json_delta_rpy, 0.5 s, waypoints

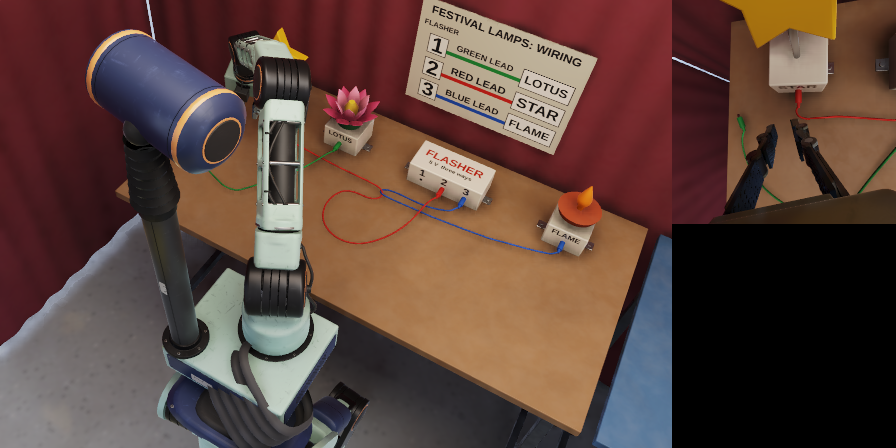R 553 418 87, 27 20 -94, 27 -96 -13, 27. Base. Camera -525 -355 1273, 57 26 -78, 49 -87 7

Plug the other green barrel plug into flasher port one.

{"arm": {"position": {"x": -7.7, "y": 107.8, "z": -19.4}, "rotation": {"roll": -0.1, "pitch": 0.0, "yaw": 7.3}}, "base": {"forward": -0.1, "left": 0.0, "turn_left": 0.0}}
